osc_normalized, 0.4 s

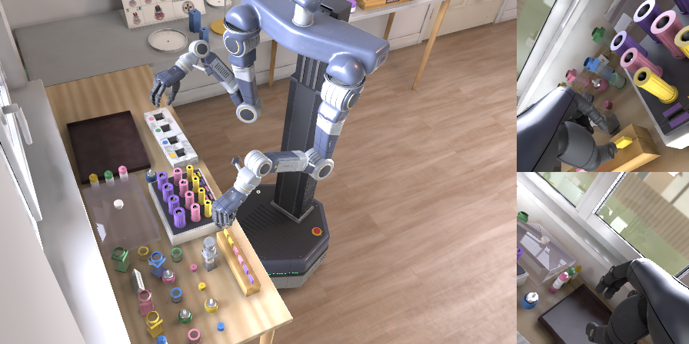R 346 -350 237, 43 -3 -90, 90 -9 43, 42, tips 15 18 124, 24 75 126, 6 75 125, -10 40 66, -22 39 60. L 525 121 106, 17 21 -96, -93 36 -9, 9, tips 15 -29 125, 15 -64 125, 6 -44 75, -10 -40 66, -22 -39 60. Base. Camera 1263 762 1442, -55 -39 -74, -64 77 7

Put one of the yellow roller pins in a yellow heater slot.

[0.000, 0.000, 0.000, 0.000, 0.000, 0.000, 0.13, 0.000, 0.000, 0.000, 0.000, 0.000, 0.000, 0.000, 0.000, 0.000, 0.000, 0.000, 0.000, 0.000, 0.000, 0.000, -0.003, -0.005, -0.001, 0.000, 0.000, 0.000, 0.81, 0.000, 0.000, 0.000, 0.000, 0.000, 0.000, 0.000, 0.000, 0.000, 0.000, 0.000, 0.000, 0.000, 0.000, 0.000, 0.000, 0.000, 0.000]
